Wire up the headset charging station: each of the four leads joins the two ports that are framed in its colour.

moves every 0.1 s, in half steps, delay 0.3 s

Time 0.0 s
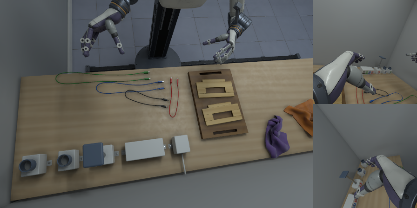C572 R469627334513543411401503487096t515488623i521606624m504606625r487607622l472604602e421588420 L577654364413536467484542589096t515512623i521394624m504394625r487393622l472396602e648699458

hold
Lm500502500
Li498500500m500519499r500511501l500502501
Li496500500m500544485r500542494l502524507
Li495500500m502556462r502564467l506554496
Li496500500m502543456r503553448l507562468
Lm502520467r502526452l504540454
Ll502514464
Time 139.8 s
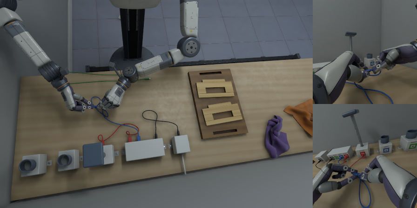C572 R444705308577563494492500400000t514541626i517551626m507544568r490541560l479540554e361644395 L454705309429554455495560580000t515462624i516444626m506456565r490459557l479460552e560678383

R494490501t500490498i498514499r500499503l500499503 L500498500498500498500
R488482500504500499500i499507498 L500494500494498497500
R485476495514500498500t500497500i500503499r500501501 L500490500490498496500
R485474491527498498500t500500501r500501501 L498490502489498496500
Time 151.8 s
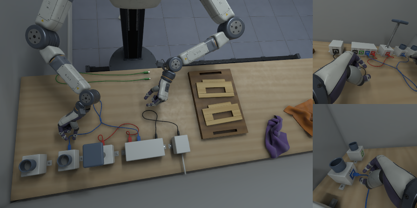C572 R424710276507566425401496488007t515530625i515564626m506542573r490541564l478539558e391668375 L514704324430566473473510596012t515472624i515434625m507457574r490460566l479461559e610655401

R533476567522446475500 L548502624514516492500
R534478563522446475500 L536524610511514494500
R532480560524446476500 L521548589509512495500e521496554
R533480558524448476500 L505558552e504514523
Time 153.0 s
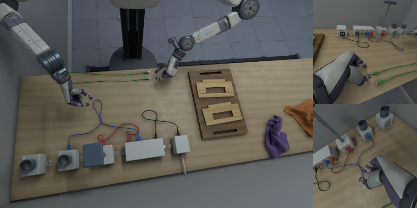C572 R444696314577563499458550424008t515530624i515564626m506543574r490541566l479539559e362645395 L526713360432573491488500599012t515472624i515434625m507457574r490460566l479461559e624649423

R519492530510474488500
R510496514
hold
hold
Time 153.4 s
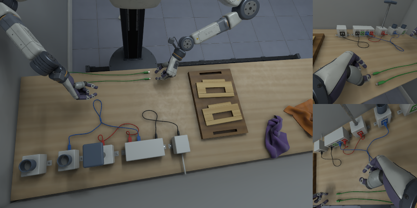C572 R450692325581551529488563423008t515530624i515564626m506543574r490541566l479539559e362645395 L526713360432573491488500599012t515472624i515434625m507457574r490460566l479461559e624649423

R500500500
hold
L490506498
L470518497
L452534494500502500500
L446544493
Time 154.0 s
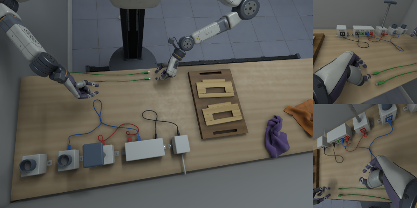C572 R451692326581549531490564424008t515530624i515564626m506543574r490541566l479539559e362645395 L526713360432573491488500599012t515472624i515434625m507457574r490460566l479461559e624649423

L454542494
L468534497
L482520499
hold
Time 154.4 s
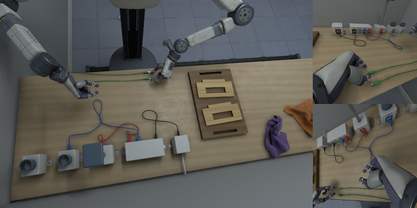C572 R451692326581549531490564424008t515530624i515564626m506543574r490541566l479539559e362645395 L519719359432573492489500599012t515472624i515434625m507457574r490460566l479461559e620656418

hold
hold
Lt500495500i500505500
hold
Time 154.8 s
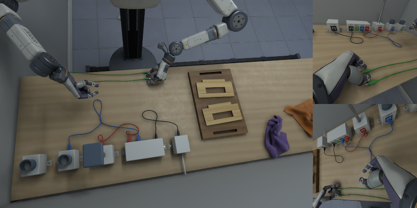C572 R451692326581549531490564424008t515530624i515564626m506543574r490541566l479539559e362645395 L514723359432573492489500599012t515472624i515434625m507457574r490460566l479461559e616661416

Lt500495500i500505500
Lt500495500i500506500
Lt500495500i501506500
Lt500495500i501506500
Lt500495500i501506500
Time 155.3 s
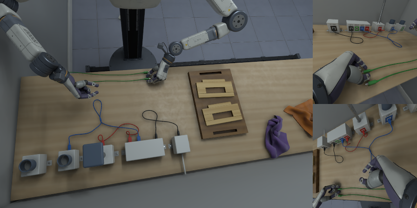C572 R451692326581549531490564424008t515530624i515564626m506543574r490541566l479539559e362645395 L514723359432573492489500599005t515468625i515438626m507457574r490460566l479461559e616661416

Lt500497499i500504499
Lt501491497i502510496m500500498r500500498l500500499
Lt502485494i503515493m500500497r500500497l501500497
Lt502482493i503517493
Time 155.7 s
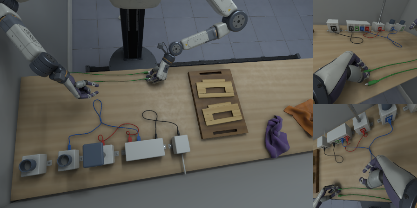C572 R451692326581549531490564424008t515530624i515564626m506543574r490541566l479539559e362645395 L514723359432573492488500599000t515463625i516443627m507457574r490460566l479461559e616661416

Lm500500497r500500497
L500498500i502517493m500500497r500500497l501500497
L500486500m500500497
L498470498498500500500m500500497r500500497e506480491
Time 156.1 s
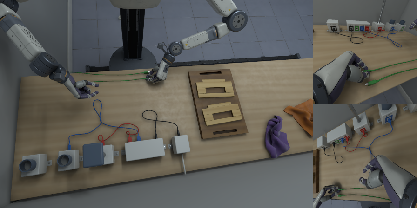C572 R451692326581549531490564424008t515530624i515564626m506543574r490541566l479539559e362645395 L514723359432573492489500599000t515462624i516445625m507457571r490460563l479461557e616661416

L486444487490502500500m500500497r500500497l500500498
L468428476478506500500
L446430462464510500500m500500497r500499498l500499498
L431444452451512500500e461538467
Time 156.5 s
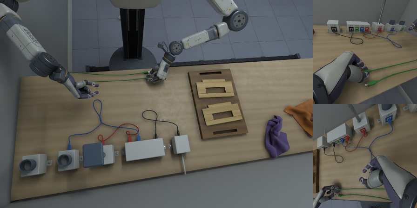C572 R451692326581549531490564424008t515530624i515564626m506543574r490541566l479539559e362645395 L514721359432573492488500599000t515462624i516445626m507457568r490460560l479461554e617660415

L424460444445514501500e449554467
R502500500 L421466442443514500500m500499498r499499499l500499499e442560470
R516500503 L420468444443514500500e437564475
R532502505 L422468444443512500500e435562479
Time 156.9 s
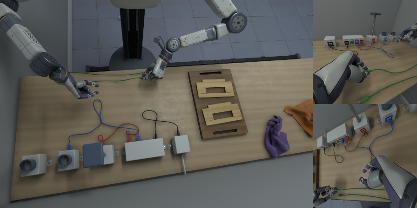C572 R451692326581549531490564424008t515530624i515564626m506543574r490541566l479539559e362645395 L506709352432570481494521598000t515462624i516445626m507456565r491460558l479460552e613661410

R552504507500498500500e517510474 L424470444445514501500t503484494m500499499r500499499l500499499e432558480
R562504507 L432474448449512501500e434552483
R556502506 L446480458461510501500
R538502504 L466486474473506502500
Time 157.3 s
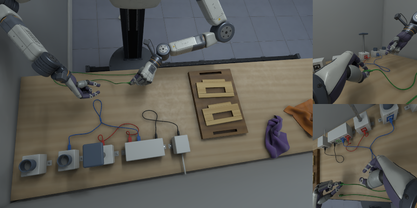C572 R453692326581549531490564424008t515530624i515564626m506543574r490541566l479539559e363646394 L490702340429560463503555584000t515462624i516445626m507455563r490459557l479459551e602672405

R518500503 L482490487
R508500503
hold
hold
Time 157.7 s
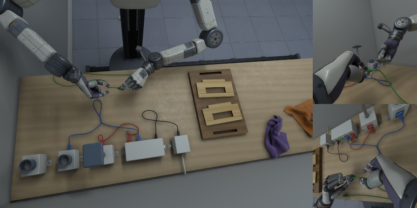C572 R463693327581549532491564424008t515530624i515564626m506543574r490541566l479539559e366649389 L479697331426548453508576565000t515462624i516445626m507455563r490458556l478458551e591681402

R507510505499504494500
R516518511498508489500
R526524515498508487500
R528522515498506489500
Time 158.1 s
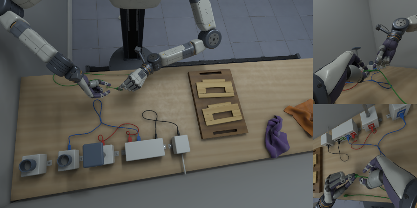C572 R464693328581549532491564424008t515530624i515564626m506543574r490541566l479539559e366649389 L479697331426547453508576564000t515462624i516445626m507455563r490458556l478458551e591681402

R525518510499504494500
R517514507
R510506502
hold
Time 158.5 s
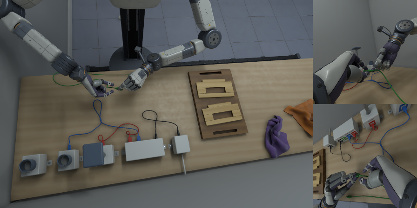C572 R469697330586544528492564423008t515530624i515564626m506543574r490541566l479539559e367652390 L479697331426547453507576564000t515462624i516445626m507455563r490458556l478458551e591681402

R502500500
hold
hold
hold
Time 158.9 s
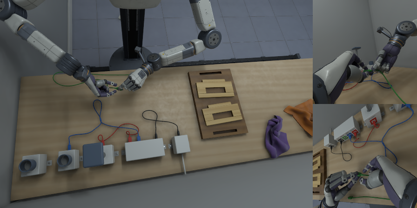C572 R471698331586543527492564423008t515530624i515564626m506543574r490541566l479539559e367653390 L479697331426547453507576564000t515462624i516445626m507455563r490458556l478458551e591681402

R502500502t500505500i500494500
R504500503
Rt500505500i501494500
Rt500505500i501494500
Rt500505500i500499500
Rt500505500
Rt500501500i500496499
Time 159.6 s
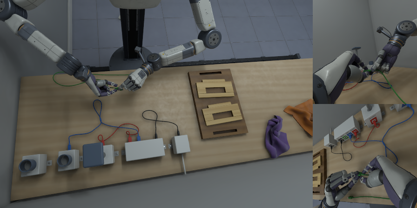C572 R471698331586543527492564423000t515535625i516558626m506543574r490541566l479539559e367653390 L479697331426547453507576564000t515462624i516445626m507455563r490458556l478458551e591681402

Rt500504498i501491498m500500499r500500499l500500499
Rt500504498m500500497r500500497l500500497
Rt500506498i501491498
Rm500500497r500500497
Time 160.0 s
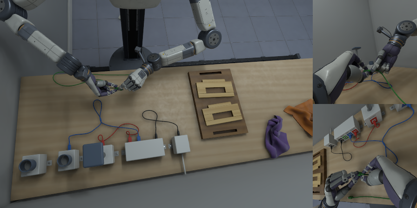C572 R471698331586543527492564423000t515539625i516558626m506543574r490541566l479539559e367653390 L479697331426547453507576564000t515462624i516445626m507455563r490458556l478458551e591681402

R502500500m500500497r500500497l500501498
Ri502492497m500500497 Lt502488496i502514495r500499500
Rm500500497r500501498l500501498 L500500500t501496499i501505499
Rt501507498i502491497r500501498 L502498502t500501500i500499500r500501500
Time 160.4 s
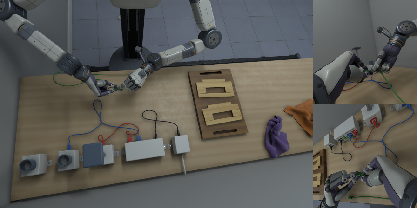C572 R471698331586543527492564423000t515538624i516555626m506543570r490541562l479539556e367653390 L479696331426547453507576564000t515462624i516445626m507455563r490458556l478458551e591681402

Ri501491497m500501498l501500498 L509496506t500503500i500497500r500501500
R498500500 L519490509t500505500i499495499
R485502491497506504500 L533482508504496501500t500510500i499490499m500502503r500500503l500501503
R467506480495514505500 L543478499510494504500t500508500i499492499m500501504r500501503
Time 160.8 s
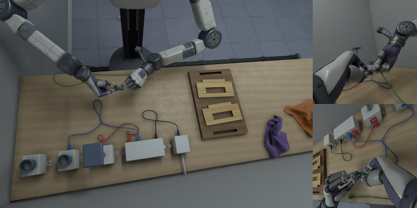C572 R471698331586543527492564423000t515539624i517554626m506544567r490541559l478540554e367653390 L479696332426547453507576564000t515464624i516442626m507455563r490459556l478458551e592680402

R439508465492524511500m500500499r500501499l500501500 L535488476517490507500m500500506r500501507l501502506e519480497
R415514451489534516500 L516502452523488510500i500499500m500500504l500501503e496486479
R399514440484542520500 L499512435526486513500m500502505e476492465
R393518437484546522500t501507498 L494518428526484513500m499502504r500500502l500500502e466494462
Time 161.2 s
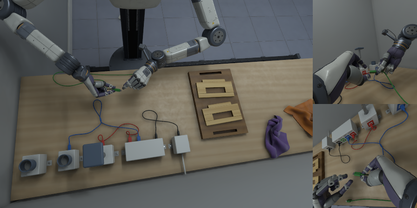C572 R468699328586546521486562423000t515539624i516554626m506544567r490541559l479540553e367652391 L486693332426548452505574567012t515472624i515434625m507456566r490459559l478459553e596678404

R393516439484546522500t501508498i502491497m500500499l500500499 L492518428525484510500m499501504r500500502
R393516439484548522500i502490497r500500499 L492520428525484510500r500500502
R395516439484548522500t501509497m500500498 L490520427527484511500l500500502
R395518437484550522500l500500499 L491520425527484511500m500499502r500500501e456488458
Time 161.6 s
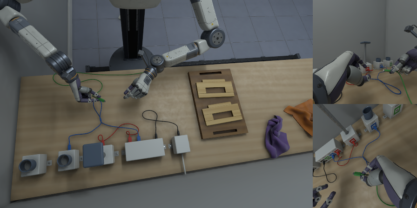C572 R449702317582557494459551425000t515539624i516554626m506544566r490542558l479541553e362648396 L486695320427550454493562578012t515473624i515433625m506458571r490460564l478460557e593676399

R397518436484550522500r499501499 L491518425527484511500e457482456
R399520436482550523500 L493518426525484510500e456480458
R400518434482548523500 L492520428527484511500
R397520436484548524500e522530477 L492520428527484511500
